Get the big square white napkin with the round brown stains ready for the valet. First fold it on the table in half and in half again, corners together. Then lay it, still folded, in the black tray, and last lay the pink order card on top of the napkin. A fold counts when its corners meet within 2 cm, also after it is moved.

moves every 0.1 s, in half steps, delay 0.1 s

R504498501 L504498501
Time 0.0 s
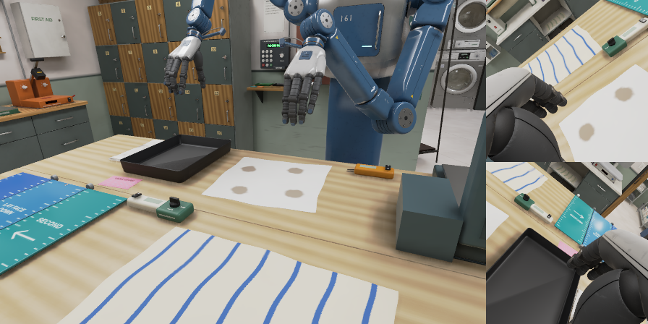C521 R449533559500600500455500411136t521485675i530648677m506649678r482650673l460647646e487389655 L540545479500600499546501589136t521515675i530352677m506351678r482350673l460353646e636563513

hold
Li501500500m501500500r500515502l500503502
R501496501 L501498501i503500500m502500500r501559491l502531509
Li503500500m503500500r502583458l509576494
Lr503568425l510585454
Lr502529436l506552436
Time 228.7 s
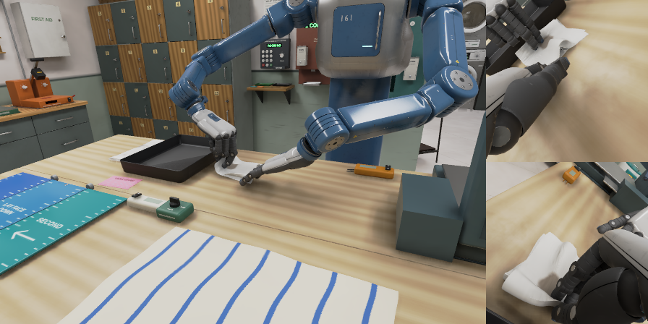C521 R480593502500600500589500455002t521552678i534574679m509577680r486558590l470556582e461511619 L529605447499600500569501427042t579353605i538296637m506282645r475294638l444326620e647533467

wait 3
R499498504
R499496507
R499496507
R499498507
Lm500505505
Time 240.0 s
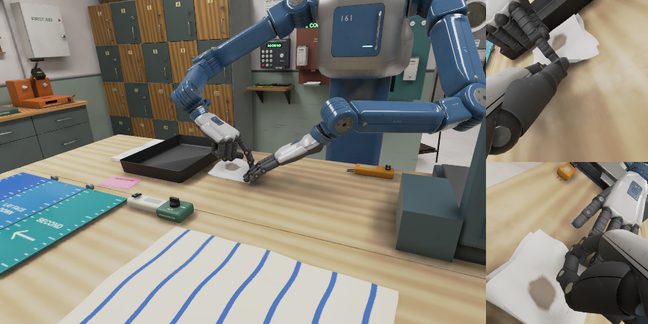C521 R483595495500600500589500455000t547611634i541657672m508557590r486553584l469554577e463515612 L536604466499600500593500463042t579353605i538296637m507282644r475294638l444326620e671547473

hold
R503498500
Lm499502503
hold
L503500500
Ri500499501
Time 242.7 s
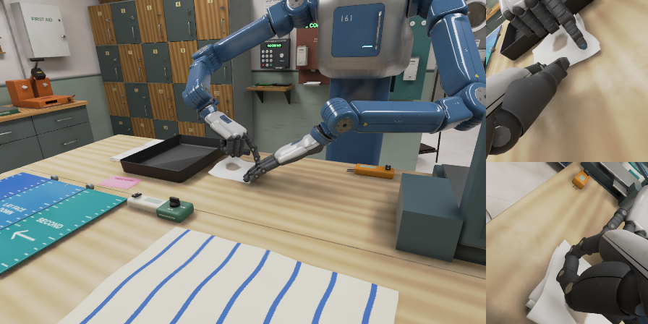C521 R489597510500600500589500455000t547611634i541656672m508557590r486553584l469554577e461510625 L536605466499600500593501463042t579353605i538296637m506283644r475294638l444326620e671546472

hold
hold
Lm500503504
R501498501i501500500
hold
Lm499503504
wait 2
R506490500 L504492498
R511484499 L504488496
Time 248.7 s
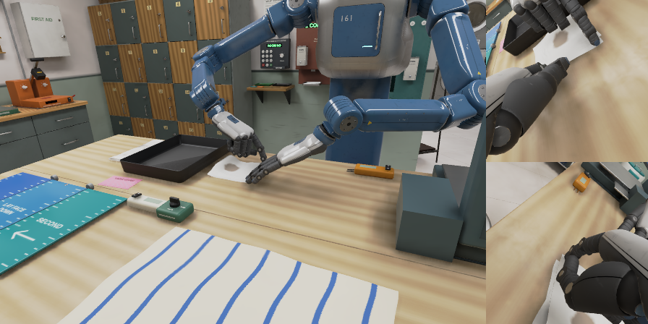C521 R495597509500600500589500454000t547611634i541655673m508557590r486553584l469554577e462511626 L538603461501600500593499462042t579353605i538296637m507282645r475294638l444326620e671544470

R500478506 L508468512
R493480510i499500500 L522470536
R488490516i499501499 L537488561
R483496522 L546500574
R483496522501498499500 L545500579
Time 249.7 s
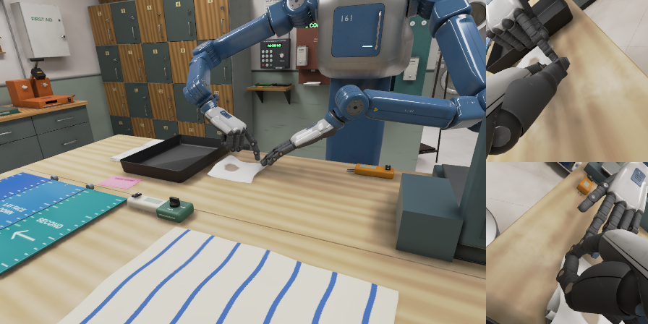C521 R489594517500600500589500455000t547611634i541656672m508557590r486553584l469554577e461506632 L552599487500600499593499462042t579353605i538296637m507282645r475294638l444326620e688550476

R501510501 L494518513
L495512506
hold
hold
L504496501
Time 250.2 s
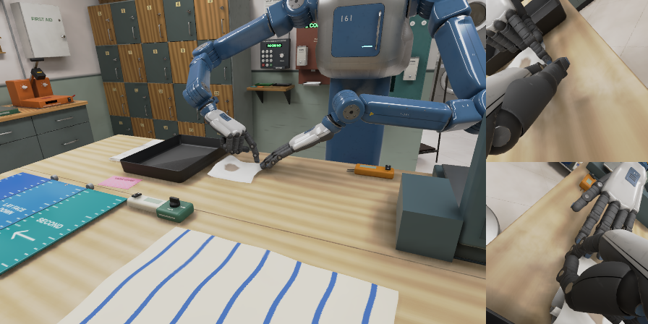C521 R488597517500600501589500455000t547611634i541656672m508557590r486553584l469554577e461507632 L552603490501600500593499462042t579353605i538296637m507282645r475294638l444326620e687551478

R503498500
hold
hold
hold
R504498504 L501502501500500503500
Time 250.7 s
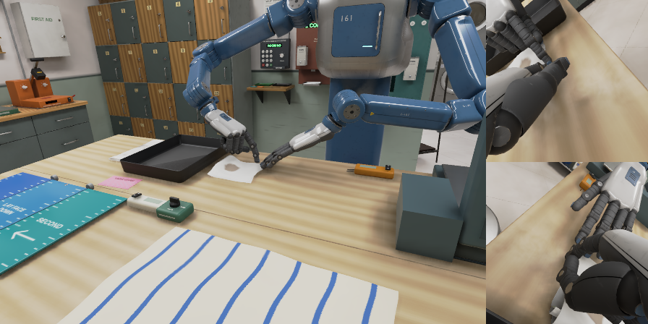C521 R489597517500600501589500455000t547611634i541656672m508557590r486553584l469554577e461507632 L552603490501600500593499462042t579353605i538296637m507282645r475294638l444326620e687551478

R505500507 L503504500
R505504507499502501500 L504506501
R503506503 L503506500
hold
hold
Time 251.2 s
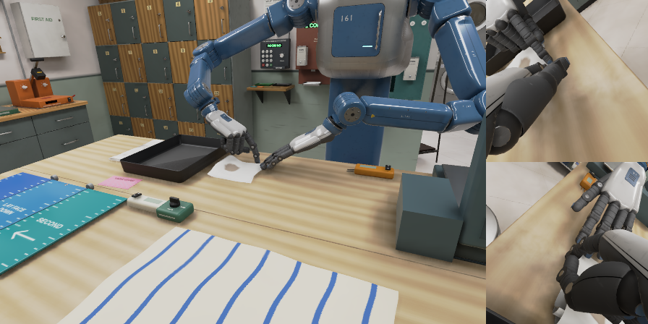C521 R489598518500600500589500454000t547611634i541656672m508557590r486553584l469554577e461506633 L552605490500600500593500462042t579353605i538296637m507282644r475294638l444326620e688552478

Ri500500501
hold
Ri500499501 Lm499501501
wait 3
Ri500498500 L500500503
L499498504
L496498504
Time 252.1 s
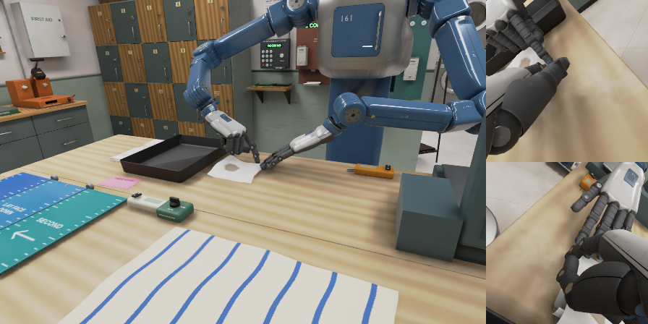C521 R489598518500600500589499454000t547611634i541657672m508557590r486553584l469554577e461507633 L552605490499600500593501462042t579353605i538296637m506282644r475294638l444326620e688552479

L496498504m500501502
L496500504
L496500504
Ri499498501 L496498504
L497498506
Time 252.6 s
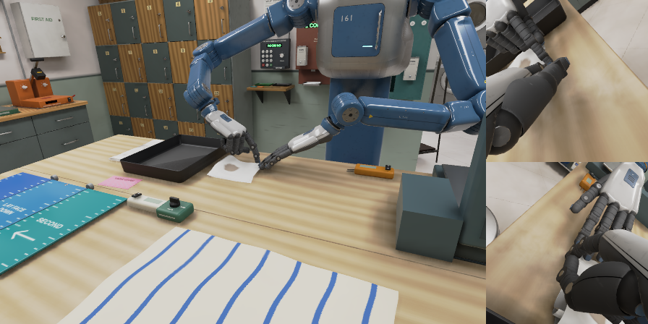C521 R489598518500600500589500454000t547611634i541657672m508557590r486553584l469554577e461507633 L550605491499600500593501462042t579353605i538296637m506282645r475294638l444326620e687552479

Ri499497501 L496500504
L496500504
Ri500497501 L497498503
L499498504
L500500503
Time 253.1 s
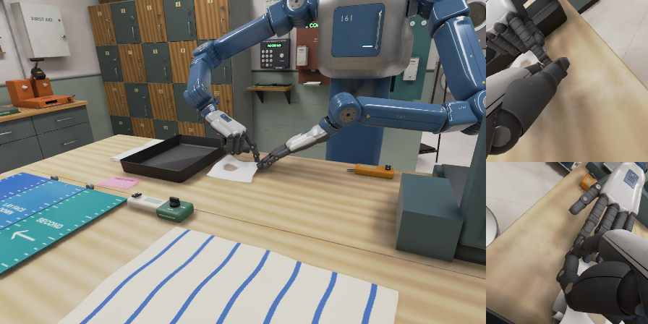C521 R489598518500600500589500454000t547611634i540656672m508557590r486553584l469554577e461507633 L549605492499600500593501462042t579353605i538296637m506282645r475294638l444326620e685553479

Lm501501501
hold
Lm501501501
hold
Ri500498502 L501498501
hold
Lm501502501
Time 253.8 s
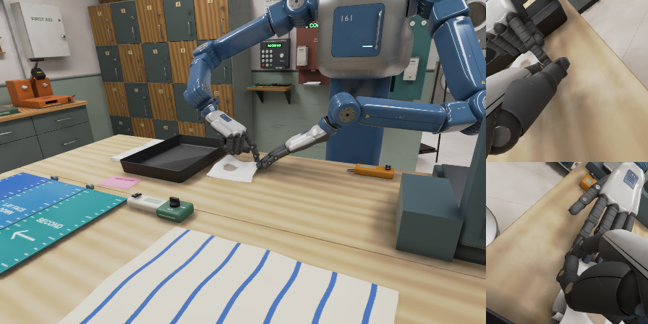C521 R489598518500600500589499454000t547611634i541656673m508557590r486553584l469554577e461507633 L548605492499600500593501462042t579353605i538296637m506282645r475294638l444326620e685553479

R503498503 L501496501
R503480503i500498500 L501484501
R499458501i500499500e491480498 L501470501
R485442505i500501499e489470503 L499468501m499499500
R468436511i500502499e490468508 L496474504m499499499
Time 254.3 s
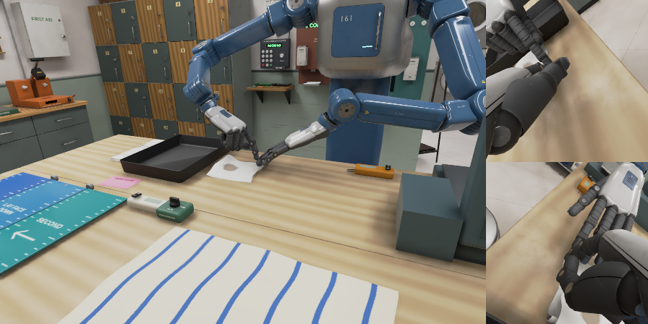C521 R488592518500600500589500454000t547611634i541654673m508557590r486553584l469554577e460504634 L548601492500600500593500462041t579353605i538296637m507284645r475294638l444326620e684552478

R448432518500498500500e491464513 L489480509
R432426522 L485484511m500499500
R419430524 L478490515499500499500m500499500
R412438525 L470490518
R407452529503500500500 L457494526
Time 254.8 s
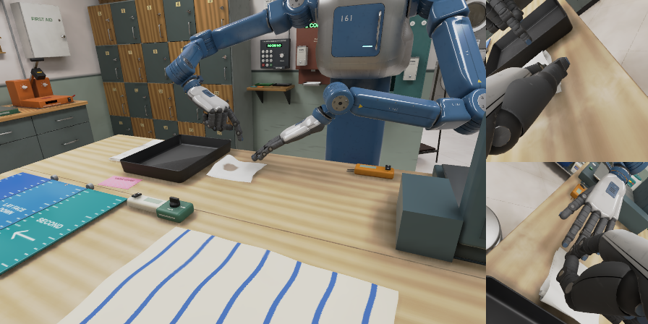C521 R471574524499600499589500455000t547611634i541656673m508557590r486553584l469554577e458493639 L544597495500600500593499462042t579353605i538296637m506282645r475294638l444326620e680552478

R408468527 L451498531500500500500
R423480522 L456500528
R444488517 L468498520
R472494510 L486498509
L499498504
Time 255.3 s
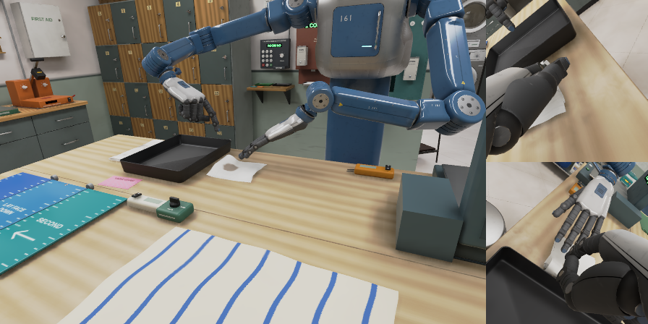C521 R451568530500600499589500455000t547611634i541656673m508557590r486553584l469554577e457488641 L533597501501600500593498462042t579353605i538296637m506282645r475294638l444326620e668552480

hold
hold
L487504502
R501498501 L472508504501500501500
L468508506
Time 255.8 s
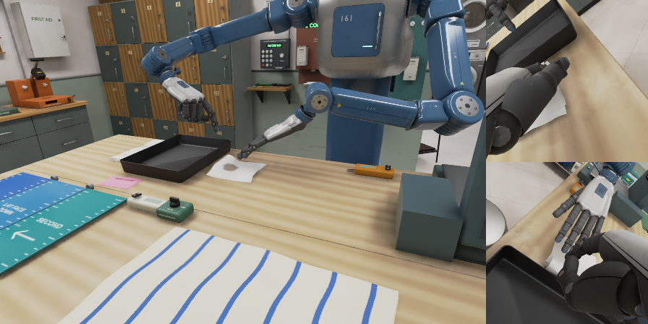C521 R451568530499600500589501455000t547611634i541656673m508557590r486553584l469554577e457488641 L531598502501600500593499462042t579353605i538296637m506282645r475294638l444326620e666553480

L473508506500500503500
R504496501 L482506505
L490508505
L493506505
L493506507
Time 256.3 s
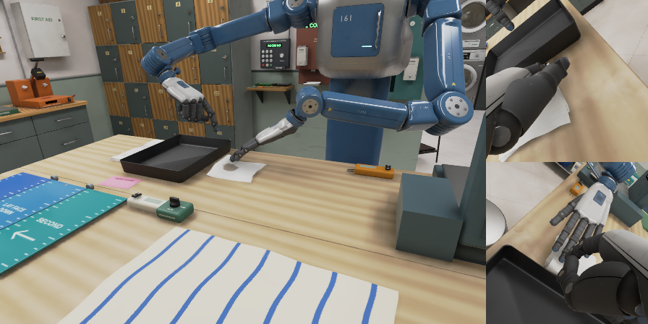C521 R451568530499600500589501455000t547611634i541656673m508557590r486553584l469554577e457488641 L524601503500600500593500462042t579353605i538296637m506282645r475294638l444326620e660553482

L492504506
L493506505
L493506502
L494506503
L494504503
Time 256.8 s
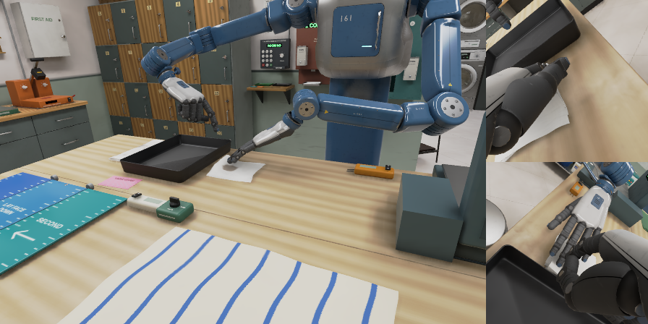C521 R451568530499600500589501455000t547611634i541656673m508557590r486553584l469554577e457488641 L522603504500600500593500462042t579353605i538296637m506282645r475294638l444326620e658554484

L493504505
hold
hold
hold
hold
hold
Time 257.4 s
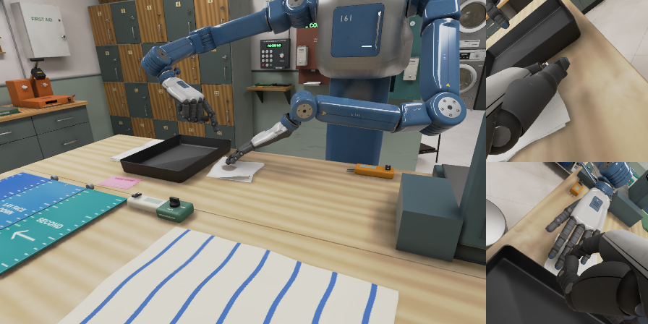C521 R451568530499600500589501455000t547611634i541656673m508557590r486553584l469554577e457488641 L520604504500600500593501462042t579353605i538296637m506282645r475294638l444326620e657554485

hold
L501484501
L503470500
L512468487
L526478472
L543488453
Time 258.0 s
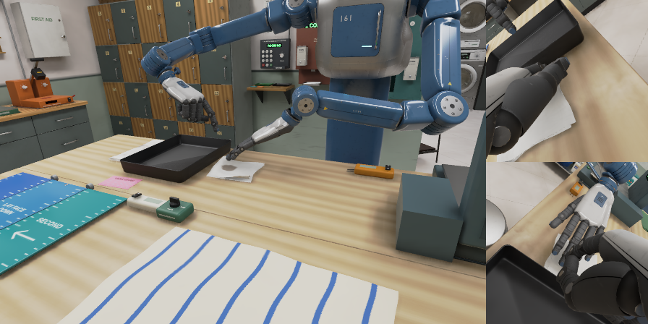C521 R451568530500600500589501455000t547611634i541656673m508557590r486553584l469554577e457488641 L522599503499600500593501462042t579353605i538296637m506282645r475294638l444326620e657553483

L555494442
L554500441
L547504448500500497500
L535512459
L523516469
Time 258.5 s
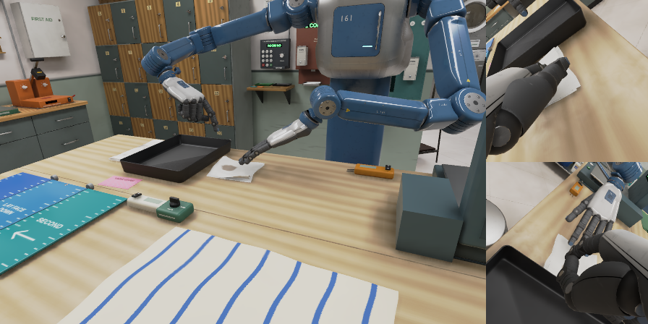C521 R451568530499600500589501455000t547611634i541656673m508557590r486553584l469554577e457488641 L534599488500600500593500462042t579353605i538296637m506282645r475294638l444326620e669550477

L512510484
hold
hold
hold
hold
Rt499491511i499499501m500499506
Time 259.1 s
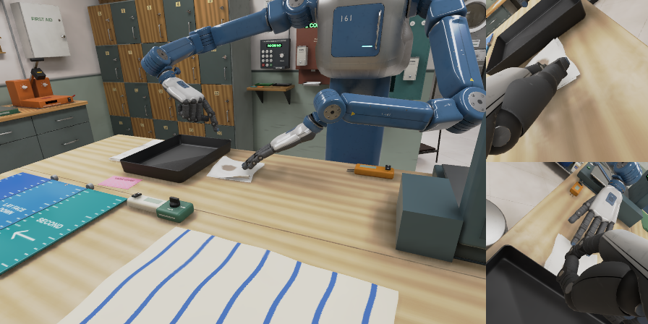C521 R451568530499600500589501455000t547611634i541656673m508557590r486553584l469554577e457488641 L536601485500600500593500462042t579353605i538296637m506282645r475294638l444326620e671550476

Rt495463531i497497502m500500533r500501501l500500501
Rt487415544i495495504m500536574r500500502l501500502
Rt480402531i494494504m501582576r500502507l501501504
Rt481419508m501578546r500501506
Rt487453494m501548510l501500503
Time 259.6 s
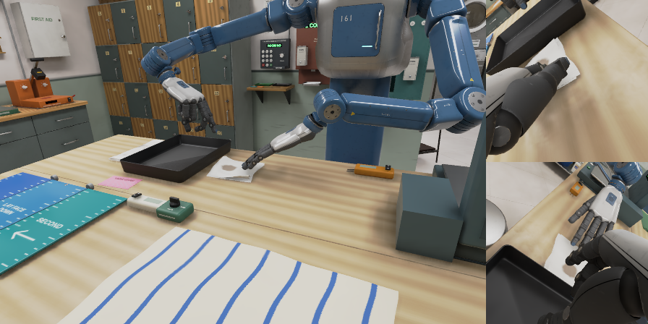C521 R451568530499600500589501455094t530517681i535650676m508613676r486555589l469554580e457488641 L536601485501600500593499462042t579353605i538296637m506282645r475294638l444326620e671550476

Rt494478495m501523500r500501502l501500502
Rr500501502l501500502
Rl500501502
Ri500499500m500500499r500502502l500501502
R505500488t500504501i500496500m500496499
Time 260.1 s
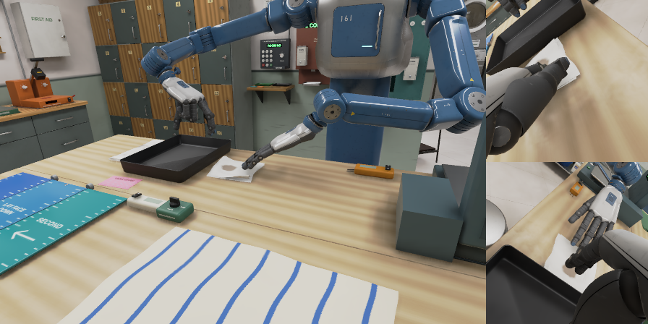C521 R451568530499600500589501455136t521484675i533647678m509649678r486556592l470555584e457488641 L536601485501600500593499462042t579353605i538296637m506282645r475294638l444326620e671550476

R509504473t500507502i500494500m500492500
R511508464t500510501i501494499m500491500
R511506464500502500500t500511500i501495498m500490500
R509504478t500510500i500494499m500490500 L503498500
R505498491t500510500i500493500m500489500
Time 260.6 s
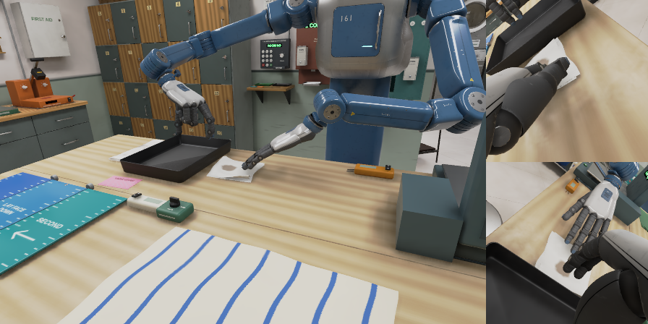C521 R452570522500600501589500454117t522498677i534635678m509636678r486557594l470555585e457493635 L535601485501600500593499462042t579353605i538296637m506282645r475294638l444326620e671550476

Rt500510500i500491500m500489500
Rt500511500i500490500m500489500
Rt500510500i500489500m500490500
Rt500510500i500489500m500490500
Rt500510500i500489500m500490500 L494500503
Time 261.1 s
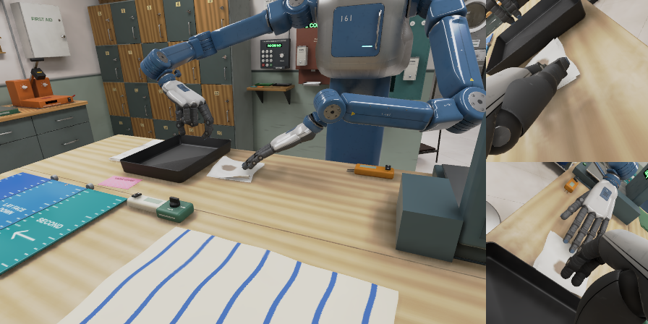C521 R453570522500600500589500454084t522514677i534619678m509619678r486557594l470555585e457494634 L536601485501600500593499462042t579353605i538296637m506282645r475294638l444326620e671550476

Rt500509500i500490500m500489500 L479500511
Rt500509500i500490500m500489500 L471500514500498503500
Rt500509500i500489500m500489500 L472502513
Rt500510500i500494500m500495500 L482508511
Rt500509500i500495500m500495500 L490512508
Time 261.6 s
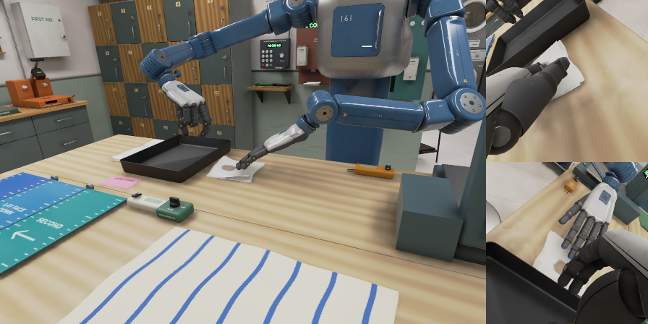C521 R452570522500600500589500454052t522528677i534602678m509601678r486557594l470555585e457494634 L530602487500600500593500463042t579353605i538296637m506282645r475294638l444326620e667550478

Rt500503500i500496500 L499512504
Ri500499500m500499500
Rt500504499i500497499m500498499r499500499l500500499
Rt500501500i500499500m500499500r499500500l501500500
Rt500502500
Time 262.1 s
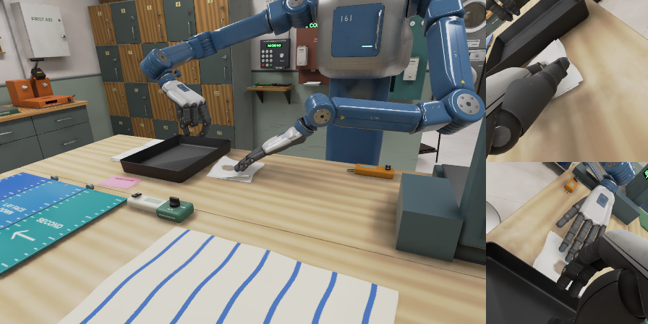C521 R453570522500600500589500454041t522536676i534597678m509598677r486557593l470555584e457494634 L529604488499600500593501463042t579353605i538296637m506282645r475294638l444326620e665551479

Rt500504499i500498500m500498500r500500498l500500498
Rt500501500i500501500m500500501r500500501l500500501
Rt500499500i500501500m500501500r500500501l500500501
Ri500501500m500501500
hold
hold
L503500500
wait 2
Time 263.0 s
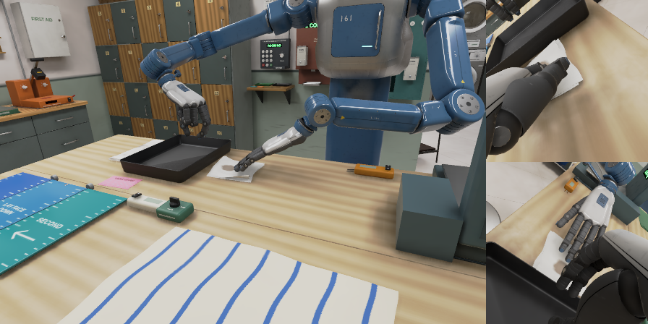C521 R453570522500600500589500454040t521536676i534597678m509597678r486557594l469555585e457494634 L529604488499600500593501463042t579353605i538296637m506282645r475294638l444326620e665551479

hold
hold
Lm500501500
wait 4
L501498501
hold
hold
hold
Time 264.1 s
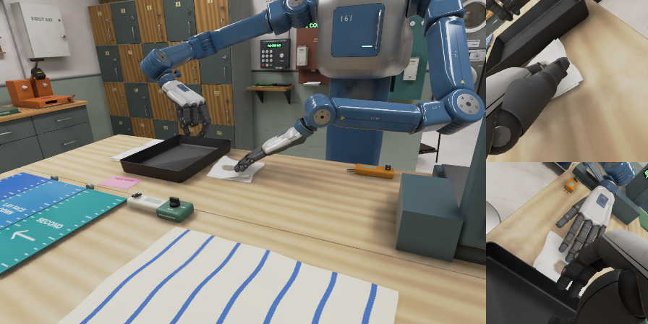C521 R453570522500600500589500454040t521536676i534597678m509597678r486557594l469555585e457494634 L528604488499600500593501463042t579353605i538296637m506282644r475294638l444326620e665551479

Lm500500501
hold
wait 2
L507498498
L511498497
L514498496
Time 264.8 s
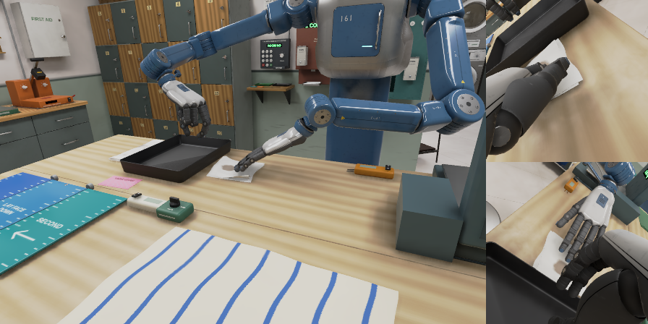C521 R453570522500600500589500454040t521536676i534597678m509597678r486557594l469555585e457494634 L529604488499600500593501463042t579353605i538296637m506282645r475294638l444326620e666551479

L514498496
L513498495
L513498495
hold
hold
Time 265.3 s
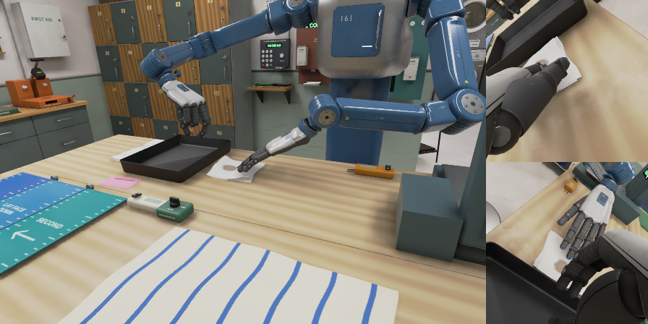C521 R453570522500600500589500454040t521536676i534597678m509597678r486557594l469555585e457494634 L532604486499600500593501463042t579353605i538296637m506282645r475294638l444326620e668551478

hold
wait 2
L503500500
Lm500501500
hold
hold
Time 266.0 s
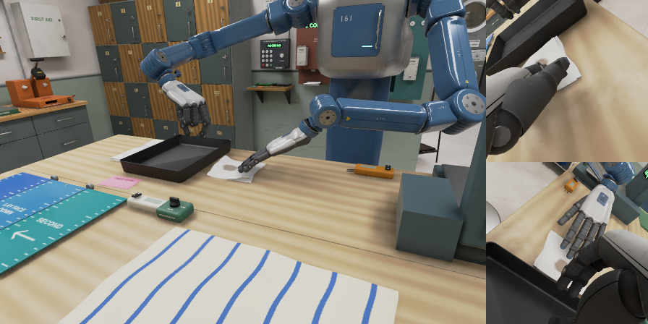C521 R453570522500600500589500454040t521536676i534597678m509597678r486557594l469555585e457494634 L532605486499600500593501463042t579353605i538296637m506282644r475294638l444326620e669551478

hold
hold
hold
Lm500501502
hold
L501500501
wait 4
L507498498
L511498497
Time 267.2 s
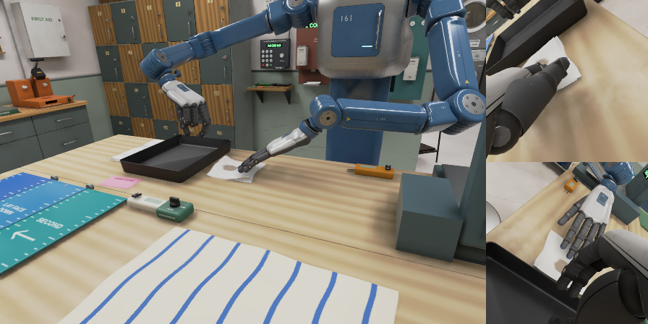C521 R453570522500600500589500454040t521536676i534597678m509597678r486557594l469555585e457494634 L532605486499600500593501463042t579353605i538296637m506282644r475294638l444326620e669551478

L511498497m500502502
L510498498
L511498497
L511500497m499502502
hold
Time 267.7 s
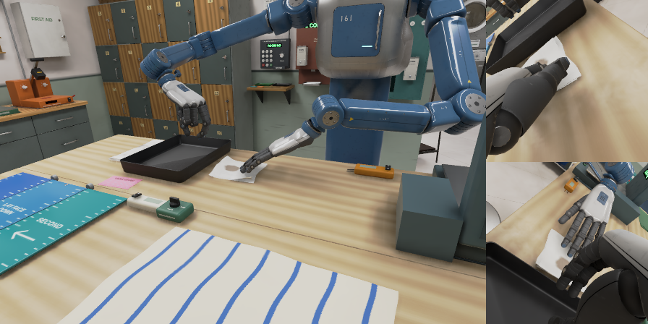C521 R453570522500600500589500454040t521536676i534597678m509597678r486557594l469555585e457494634 L534605485499600500593501463042t579353605i538296637m506282644r475294638l444326620e671551478

L504498501m499502503
Lm500502503
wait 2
R525500490e499506486 L508500497
R547504478e501512482 L514500494
R566506466e502520474 L520500493
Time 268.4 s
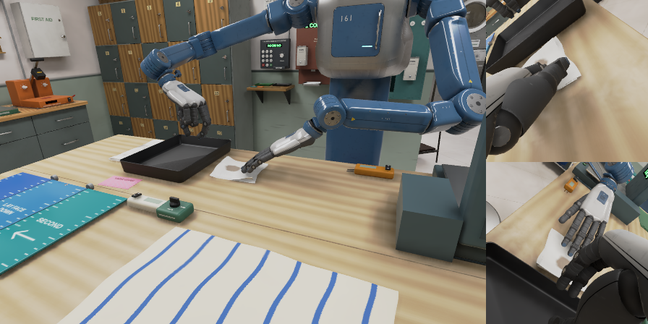C521 R454570521500600500589500454040t521536676i534597678m509597678r486557594l469555585e457494634 L535605485499600500593501463042t579353605i538296637m506282645r475294638l444326620e672551478

R577508459 L524500492
R583508456499498499500 L522500490
R582512458 L522498490
R572520465 L521498492500500497500
R561526472 L521500492
